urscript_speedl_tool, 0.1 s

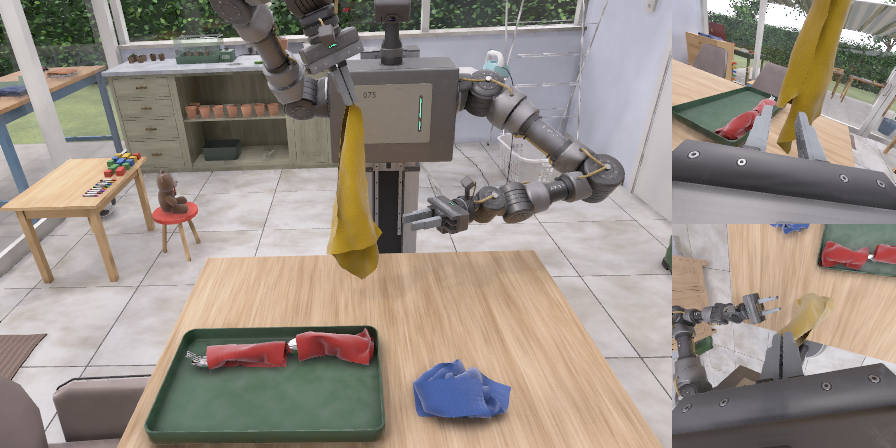R 18 235 960, 34 94 -3, -89 32 -33, 2. L 155 536 982, -93 0 -36, -36 0 93, 30. Base. Camera 756, -2 48 88, 100 4 0

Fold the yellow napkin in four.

speedl(in_tool([0.000, 0.000, 0.000, 0.00, 0.00, 0.00]), a=5) # right
rq_move(255) # right
speedl(in_tool([0.000, 0.000, 0.000, 0.00, 0.00, 0.00]), a=5) # left
rq_move(186) # left
set_base([0.000, 0.000, 0.00])
